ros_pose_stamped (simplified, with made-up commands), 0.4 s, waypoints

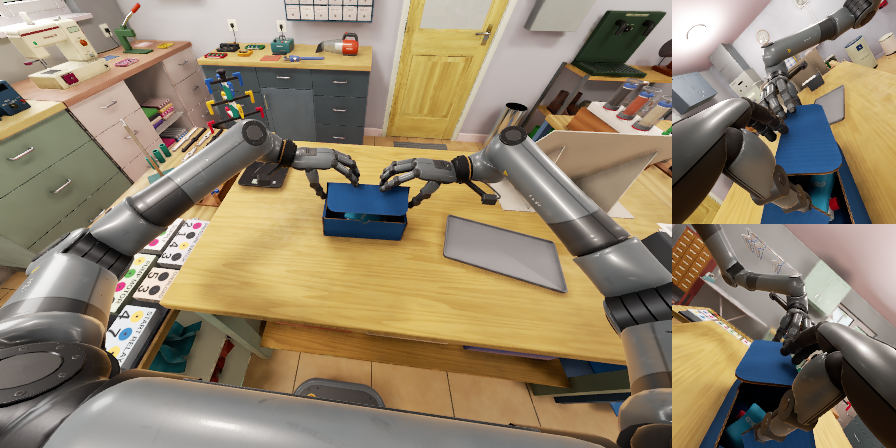R 572 -105 165, -3 60 -80, -3 80 60, 87, tips 17 -5 124, 28 99 125, 6 98 125, -17 99 121. L 570 55 176, 7 -46 -88, -17 87 -47, 79, tips 17 -1 125, 28 -94 125, 6 -97 125, -17 -93 121. Base. Head 7 50. Camera 127 9 563, 63 7 -77, 11 -99 0
right_pose: {position: {x: 0.5718, y: -0.1046, z: 0.1653}, orientation: {x: 0.017, y: -0.949, z: -0.314, w: 0.009}}
right_gripper: {position: 0.0867}
right_thumb: {thumb_x: 0.0169, thumb_y: -0.0048, thumb_z: 0.1238}
right_index: {index_x: 0.0284, index_y: 0.0990, index_z: 0.1250}
right_middle: {middle_x: 0.0056, middle_y: 0.0978, middle_z: 0.1248}
right_ring: {ring_x: -0.0173, ring_y: 0.0989, ring_z: 0.1211}
left_pose: {position: {x: 0.5696, y: 0.0548, z: 0.1762}, orientation: {x: -0.089, y: 0.967, z: -0.240, w: 0.015}}
left_gripper: {position: 0.0785}
left_thumb: {thumb_x: 0.0173, thumb_y: -0.0005, thumb_z: 0.1247}
left_index: {index_x: 0.0279, index_y: -0.0943, index_z: 0.1252}
left_middle: {middle_x: 0.0056, middle_y: -0.0968, middle_z: 0.1252}
left_ring: {ring_x: -0.0167, ring_y: -0.0931, ring_z: 0.1211}
base: {forward: 0.0000, left: 0.0000, turn_left: 0.000}
head: {pan: 0.114, tilt: 0.877}

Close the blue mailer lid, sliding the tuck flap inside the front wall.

right_pose: {position: {x: 0.5718, y: -0.1050, z: 0.1643}, orientation: {x: 0.017, y: -0.950, z: -0.312, w: 0.009}}
right_gripper: {position: 0.0876}
right_thumb: {thumb_x: 0.0172, thumb_y: -0.0057, thumb_z: 0.1238}
right_index: {index_x: 0.0284, index_y: 0.0986, index_z: 0.1241}
right_middle: {middle_x: 0.0056, middle_y: 0.0984, middle_z: 0.1251}
right_ring: {ring_x: -0.0171, ring_y: 0.0983, ring_z: 0.1211}
left_pose: {position: {x: 0.5681, y: 0.0642, z: 0.1862}, orientation: {x: -0.205, y: 0.967, z: -0.151, w: 0.021}}
left_gripper: {position: 0.0812}
left_thumb: {thumb_x: 0.0168, thumb_y: 0.0024, thumb_z: 0.1238}
left_index: {index_x: 0.0277, index_y: -0.0954, index_z: 0.1248}
left_middle: {middle_x: 0.0056, middle_y: -0.0971, middle_z: 0.1251}
left_ring: {ring_x: -0.0171, ring_y: -0.0957, ring_z: 0.1211}
